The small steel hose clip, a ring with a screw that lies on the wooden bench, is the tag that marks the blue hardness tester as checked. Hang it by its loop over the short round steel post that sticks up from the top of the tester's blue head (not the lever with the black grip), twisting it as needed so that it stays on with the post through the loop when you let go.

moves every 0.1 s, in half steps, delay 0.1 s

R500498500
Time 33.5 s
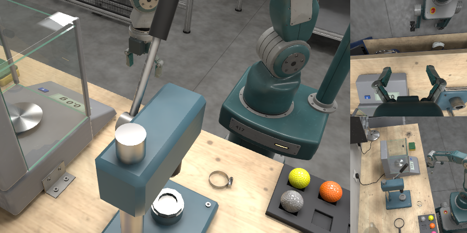C543 R492626426499600500588501452070

R507498491496508498500
R519500477492522495500
R531502456485540489500
R542506437479556481500
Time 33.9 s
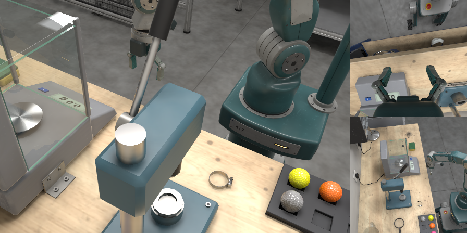C543 R495627421503600494579494439070

R549506429478564475500
R551504425480566471500
R551504427482566467500
R551504427484564465500
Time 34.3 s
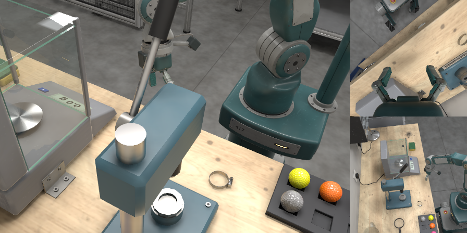C543 R506629405515596475539471412070

R551504427485564461500
R551504429489562459500
R552502431491560454500
R550502431493558454500
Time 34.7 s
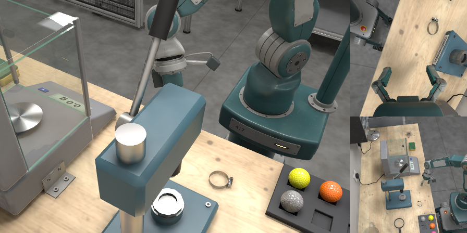C543 R517630389527586457485460410070

R550502431497558452500
R550502433499556448500
R550500435500554446500
R548500437505552448500
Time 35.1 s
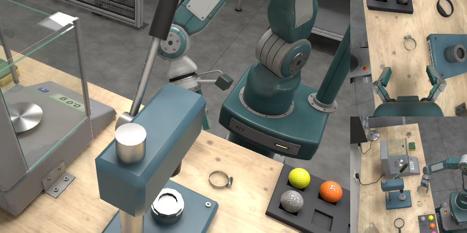C543 R528631372537573442433478429070

R543500445505544454500
R533500458504534462500
R520498473502522474500
R511498485501512486500
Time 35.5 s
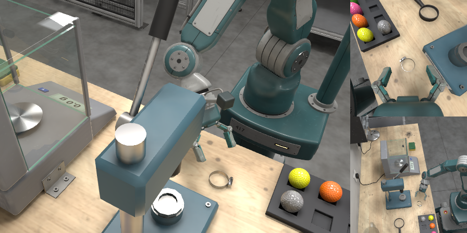C543 R534632364540565436416498445070

hold
R502496500500502498500
hold
hold
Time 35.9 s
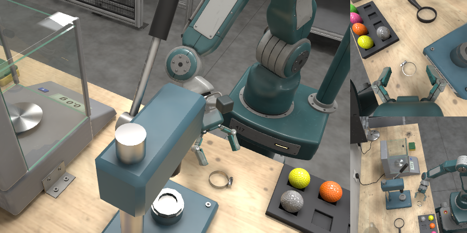C543 R535632363541564435415500447070

R500498502
hold
hold
R500496504
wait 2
R500498502
R502510498
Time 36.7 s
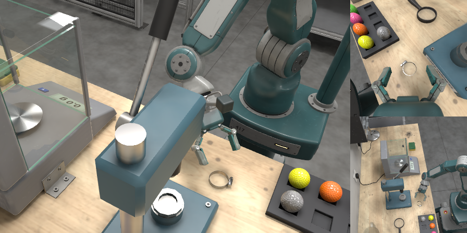C543 R535632363541564435415500447070

R506526494
R507536491
R506536494
R504538498
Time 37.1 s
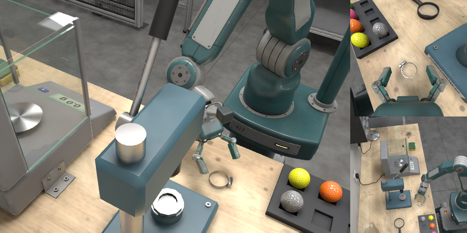C543 R536639361541564435415500447070

R502536500
R500524500
R500512502
R500502502
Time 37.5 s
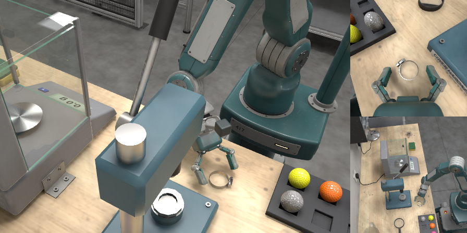C543 R536645361541564435415500447070

hold
hold
R500498502498500500464
hold
R500496502500500500500
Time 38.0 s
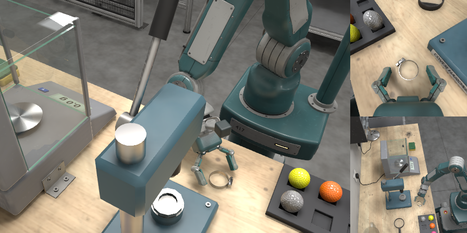C543 R536645361541564435415500447066

R500496502
hold
hold
hold
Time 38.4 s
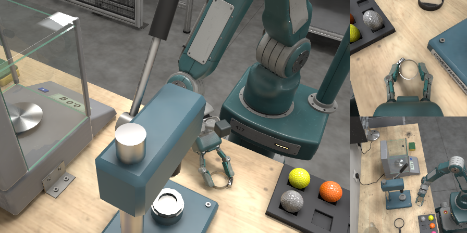C543 R536645361541564435415500447041

hold
R500484502500500500490
R500466500
R499436492497502508500
R499412482493506516500
R500408472491510523500
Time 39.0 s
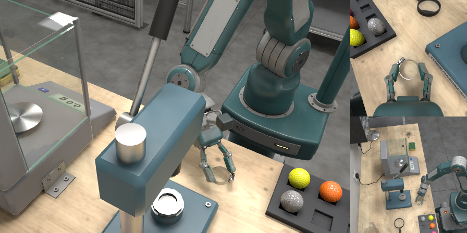C543 R536633359535565433414494449041

R502418464488512527500
R501428460486514529500
R501432458486516529500
R501434456486520529500
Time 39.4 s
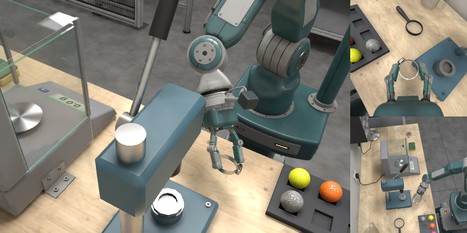C543 R536619351517564425413474458041

R499434454486522527500
R499432452488522525500
R499430450487524523500
R497428452487528519500
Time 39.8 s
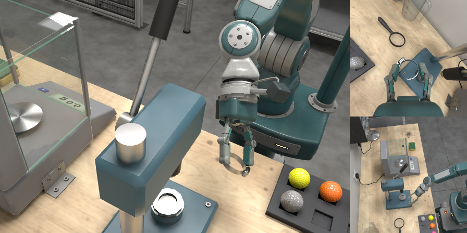C543 R536605341493558419415454474041

R495428452487530517500
R491428454487532513500
R487428459489534509500
R486428463488534505500
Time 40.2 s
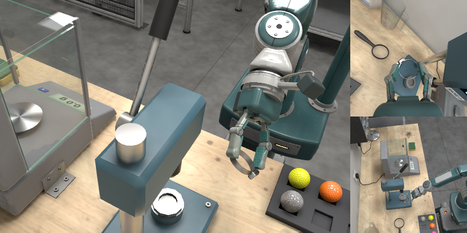C543 R534591330468549419417444499041

R484432467490534501500
R480436471490534497500
R478438477490534495500
R477442481490534493500
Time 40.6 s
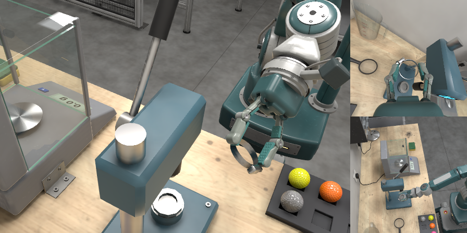C543 R531577323448543426420445524041

R475446484491534491500
R473450486491532489500
R473452488489532487500
R471456490489532487500
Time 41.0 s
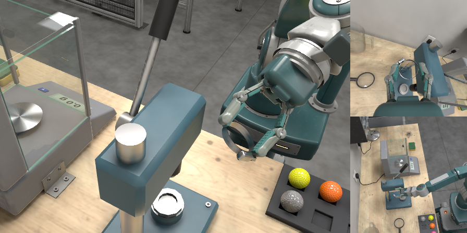C543 R525567319435544438424454547041

R471458492489530485500
R470462494489530483500
R468466496489530483500
R468468496489528481500
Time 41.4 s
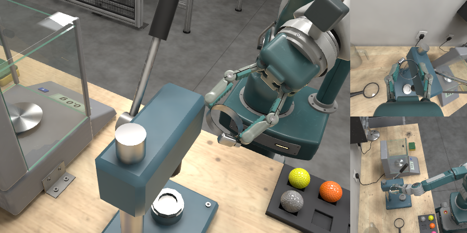C543 R518558317427548452434469569041

R466470496489528481500
R466474496489528481500
R466480498489526479500
R464482498489524479500
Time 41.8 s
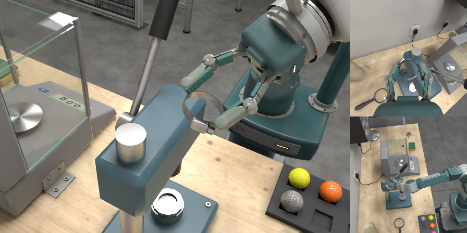C543 R512553316426555461444483581041

R462484498489524479500
R468488498489520483500
R476492500491514489500
R486494499495508492500
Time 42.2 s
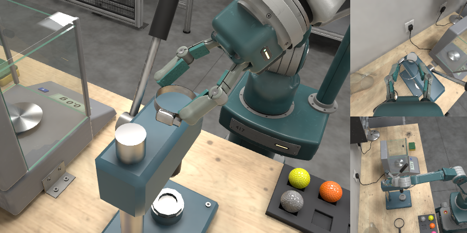C543 R505551315429563468457497590041

R492496501498506496500
R494496502
hold
R498498504500500498500
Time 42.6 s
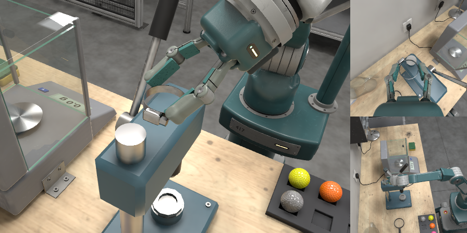C543 R503551314429564469460499592041

hold
hold
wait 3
R498494504
hold
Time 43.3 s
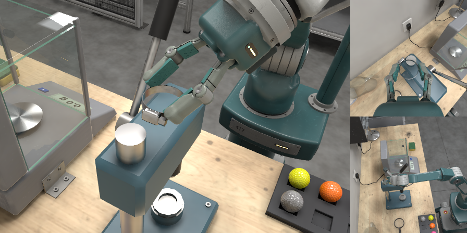C543 R503551314430565469460500592041

hold
hold
R486502501
R472508498
R468514496
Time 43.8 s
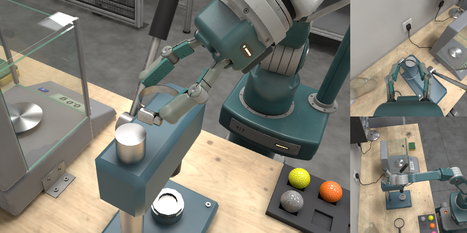C543 R500552314430565470460500592041

R472518498
R478522499
R484526501
R492526503
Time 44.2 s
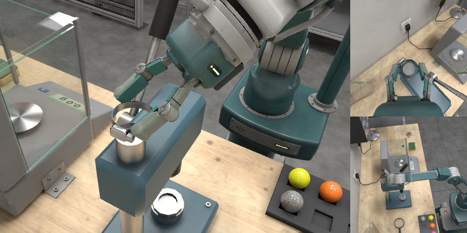C543 R496557313430565469460500592041

R498526504
R500526504
R500528502
R500522502
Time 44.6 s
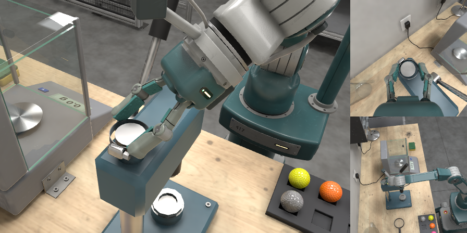C543 R495564313430564469460500592041

R500516504
R500508504
R500504502
hold
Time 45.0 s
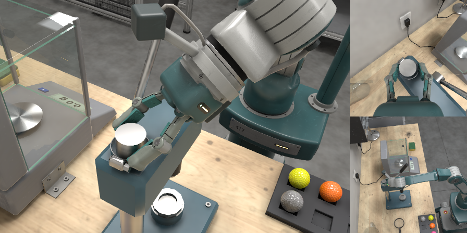C543 R495567313430564469460500592041

hold
R498496504
hold
R500496504500500500518
hold
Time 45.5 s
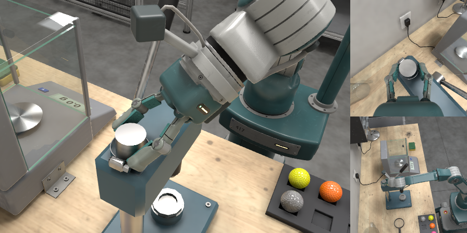C543 R495567313430565469460500592043

hold
hold
R500496504
R506484506
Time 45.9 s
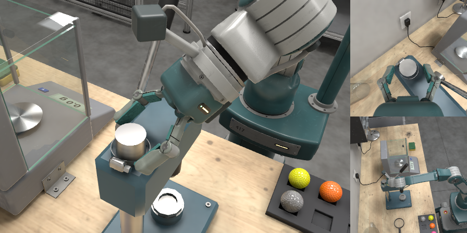C543 R495567313430565469460500592059

R515468509
R529450516
R546440523
R562438532
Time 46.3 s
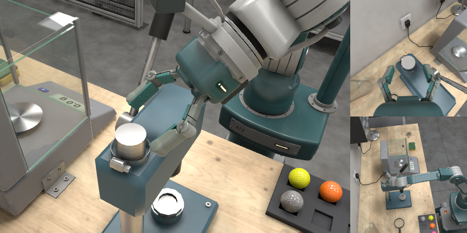C543 R502558316430564469460500592059

R572446535
R572458535
R562472530
R535484520
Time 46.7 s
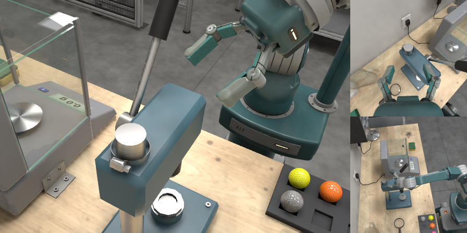C543 R517549322430564469460500592059

hold
hold
hold
hold
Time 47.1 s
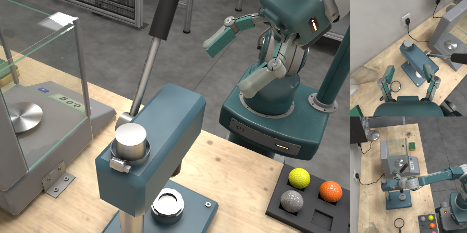C543 R518549323430564469460500592059

hold
hold
hold
hold
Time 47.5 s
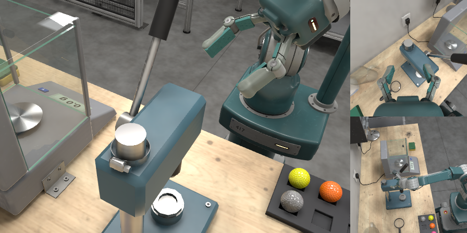C543 R518549323430565469460500592059

hold
hold
hold
hold
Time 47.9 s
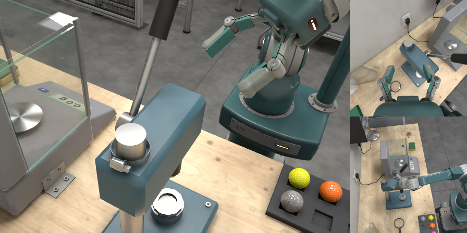C543 R518549323430565469460500592059

done
